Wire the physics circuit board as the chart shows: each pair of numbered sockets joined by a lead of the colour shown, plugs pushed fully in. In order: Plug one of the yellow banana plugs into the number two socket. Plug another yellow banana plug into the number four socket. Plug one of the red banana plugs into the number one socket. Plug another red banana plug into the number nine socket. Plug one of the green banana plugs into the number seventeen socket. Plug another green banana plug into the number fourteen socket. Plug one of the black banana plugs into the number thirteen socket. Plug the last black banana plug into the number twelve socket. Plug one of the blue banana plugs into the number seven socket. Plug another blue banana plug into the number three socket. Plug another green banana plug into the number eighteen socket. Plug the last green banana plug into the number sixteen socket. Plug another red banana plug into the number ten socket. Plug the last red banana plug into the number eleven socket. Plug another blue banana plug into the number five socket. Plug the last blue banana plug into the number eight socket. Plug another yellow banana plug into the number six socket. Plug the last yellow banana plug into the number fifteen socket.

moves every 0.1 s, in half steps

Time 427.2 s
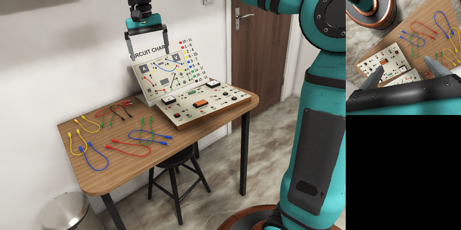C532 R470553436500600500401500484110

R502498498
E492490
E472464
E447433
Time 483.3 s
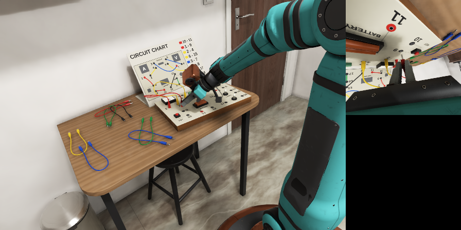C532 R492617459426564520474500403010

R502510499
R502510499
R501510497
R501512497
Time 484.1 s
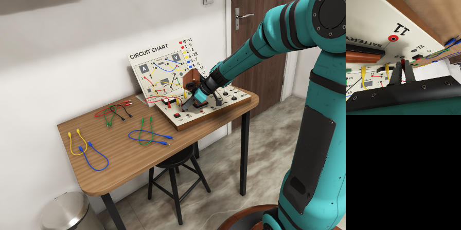C532 R492622459427565519475500403010

R499520498500500500500
R500516500499500503500
R500508500499500503500
R499496498
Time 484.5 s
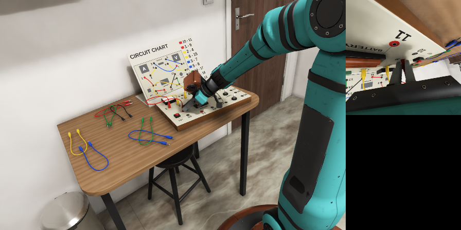C532 R492624459425564519475500403010

hold
R499494498
hold
hold
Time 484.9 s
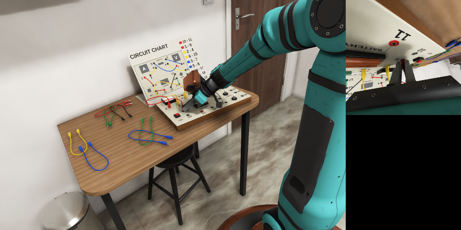C532 R492624459426565520474500403010

R499496498501500502510
hold
hold
hold
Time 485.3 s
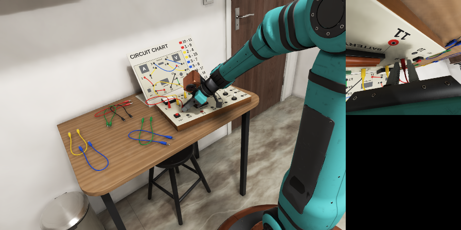C532 R492624459426564520474500403020

R512486496
R529464491
R551432485
R567402481
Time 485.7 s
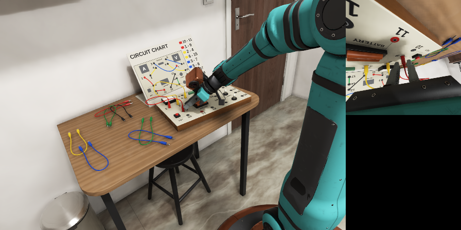C532 R495619458426564520474500403020

R569380480497500490500
R560368482493500474500
R549364486487500455500
R543364486484500436500
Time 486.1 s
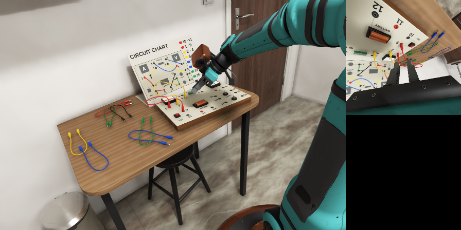C532 R506598455433573517475500403020

R538376491484500433500
R531394494487502445500
R522424498491502463500
R512456496
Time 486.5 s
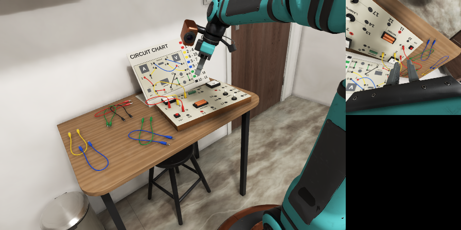C532 R511580454460591511474500403020

R506482498498500491500
hold
hold
hold
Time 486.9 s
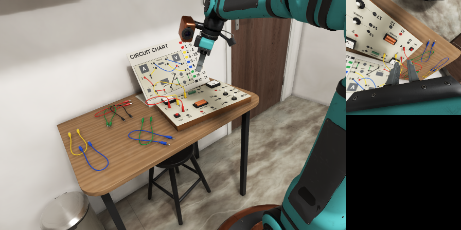C532 R512578454464593510474500403020

R470498499503492497510
R437496503508484494500
R399496507514470488500
R372496510521460485500
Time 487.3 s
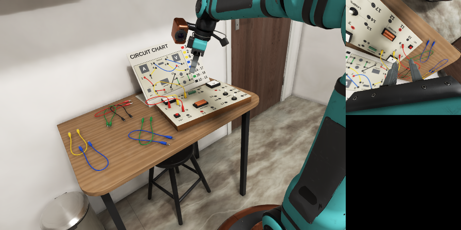C532 R506578455466593510480503402030

R354498511527448479500
R346496512530440477500
R345498511533434474500
R343496511537430474500
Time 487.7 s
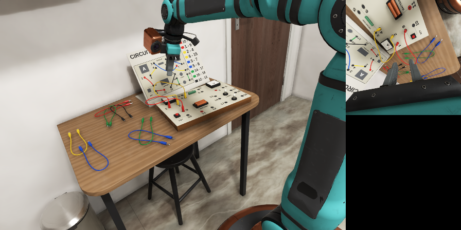C532 R479578457475595516516521403030

R348496512539426472500
R350496511538424471500
R356496512538424471500
R358496511538426470500
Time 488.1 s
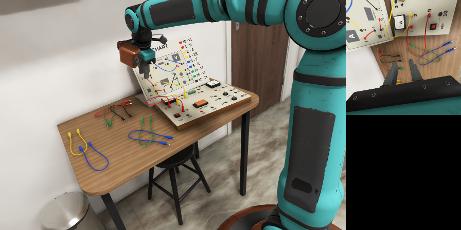C532 R453578460482594528559533426030

R360500511537426470500
R361508511539426470500
R366530511539426470500
R376556510539426470500
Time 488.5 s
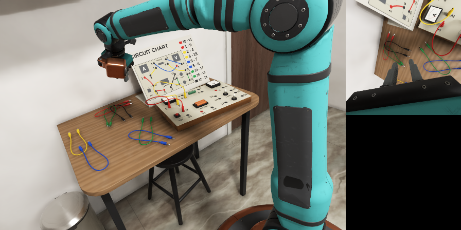C532 R429580462484589542589532466030

R389586508537426469500
R403610507536428471500
R413624506535432473500
R419632506532436476500
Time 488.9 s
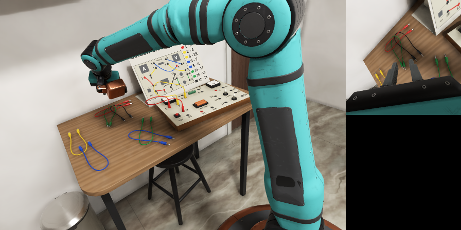C532 R411596464479583552598517512030

R426632505528444479500
R435628505524454483500
R455608502516468487500
R476584501509482492500
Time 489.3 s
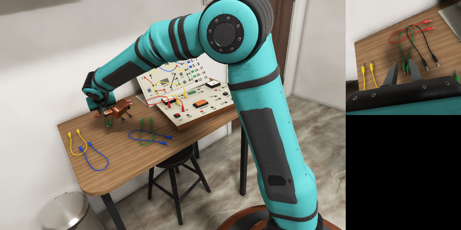C532 R400616465473578557592503539030

R493548499504492498500
R500524497
hold
hold
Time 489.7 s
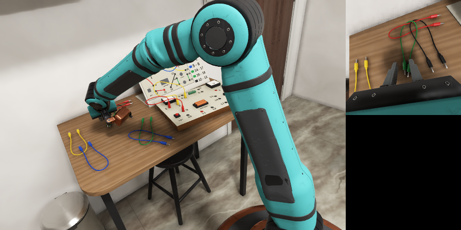C532 R398625465471577558590500544030

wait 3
R503496500
R504494501
hold
hold
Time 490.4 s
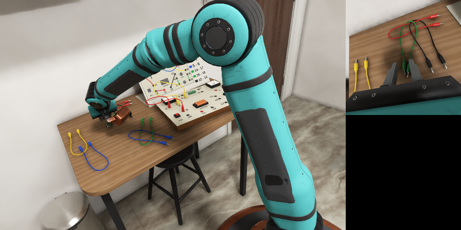C532 R398625465471577557590500544030

hold
R501496499493514505500
R501494499487532512500
R501494498477552520500
R501492498472566524500
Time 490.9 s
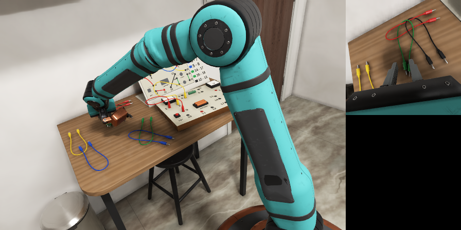C532 R398624465476579556595508530030

R501492498467574525500
R501492498466580525500
R501494498469582525500
R501492498469584523500
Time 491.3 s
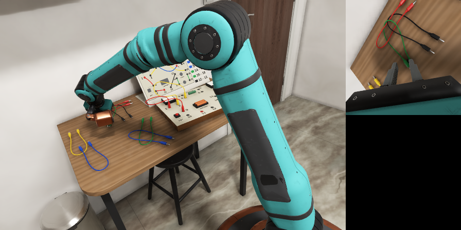C532 R398624465486585550597522489030

R501494498469584522500
R501494498470584521500
R503492499471584518500
R503492499471584515500
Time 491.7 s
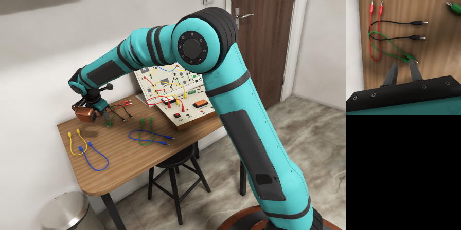C532 R398623465498593536571527435030

R502492499471586512500
R501494496472586508500
R501494496473586506500
R502494498472586502500
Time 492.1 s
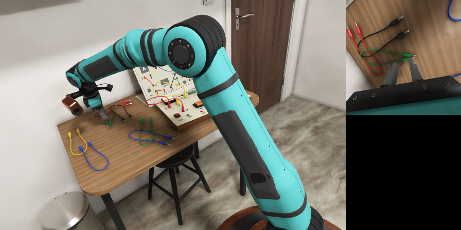C532 R398622465507598519529516406030

R502492498472588499500
R502492498473588497500
R501492497471586491500
R501492497471586488500
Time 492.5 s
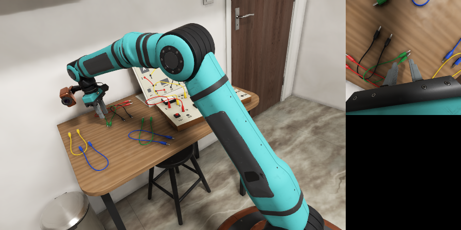C532 R398621464512599497478500403030

R501494499471584482500
R501494496472584478500
R502492498471582473500
R500494498470580470500
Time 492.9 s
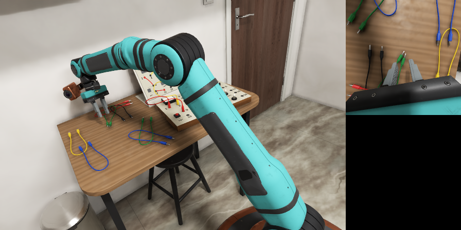C532 R398621464516596476438491422030

R499496498469576464500
R500502497470568462500
R501516499476550468500
R503526497484532479500
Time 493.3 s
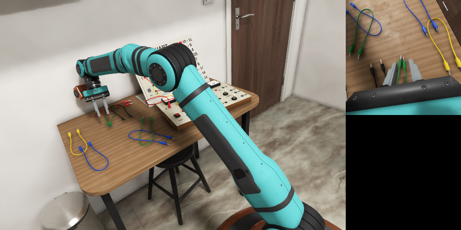C532 R398622464519585451408497460030

R503522497
hold
hold
hold
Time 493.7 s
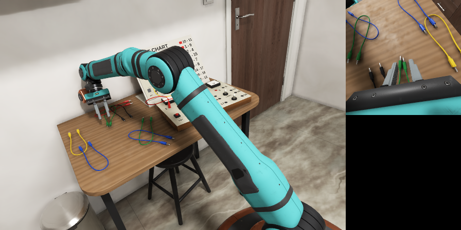C532 R398625464519582446406500466030

R502518501500500500493
R500538503
R500548503
R502542501
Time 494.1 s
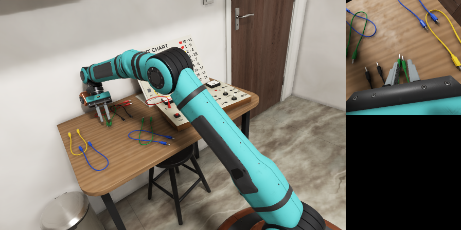C532 R397630465519582446406500466023

R503526500
R503512500500500500500
R502510497500500500477
R502510497
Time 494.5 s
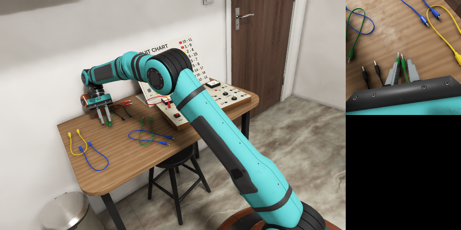C532 R398632465520582446406500466023

hold
hold
hold
hold
